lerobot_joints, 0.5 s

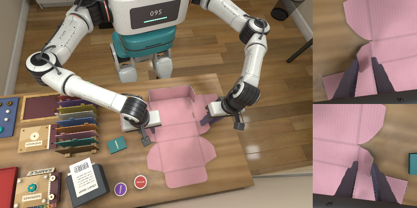R joints 98 37 -96 87 -79 80 -121, 527 -156 60, 4 17 -99, -17 -97 -17, 31. L joints 91 21 -86 65 -83 89 -146, 571 99 61, -2 -17 -99, -17 -97 17, 31. Torso joints 261. Base. Camera 709 -229 791, -36 19 -91, 34 94 6
{"right_j1.pos": 97.8, "right_j2.pos": 37.4, "right_j3.pos": -96.3, "right_j4.pos": 87.0, "right_j5.pos": -79.1, "right_j6.pos": 80.2, "right_j7.pos": -121.0, "right_grip.pos": 24, "left_j1.pos": 91.2, "left_j2.pos": 21.1, "left_j3.pos": -86.2, "left_j4.pos": 64.6, "left_j5.pos": -82.9, "left_j6.pos": 88.5, "left_j7.pos": -146.0, "left_grip.pos": 24, "t1.pos": 261.1, "forward.pos": 0.0, "left.pos": 0.0, "turn_left.pos": 0.0}

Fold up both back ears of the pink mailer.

{"right_j1.pos": 97.2, "right_j2.pos": 40.9, "right_j3.pos": -96.6, "right_j4.pos": 88.2, "right_j5.pos": -78.2, "right_j6.pos": 79.2, "right_j7.pos": -123.6, "right_grip.pos": 23, "left_j1.pos": 91.5, "left_j2.pos": 23.3, "left_j3.pos": -88.1, "left_j4.pos": 64.2, "left_j5.pos": -80.6, "left_j6.pos": 87.1, "left_j7.pos": -148.9, "left_grip.pos": 23, "t1.pos": 259.2, "forward.pos": 0.1, "left.pos": 0.0, "turn_left.pos": 0.0}
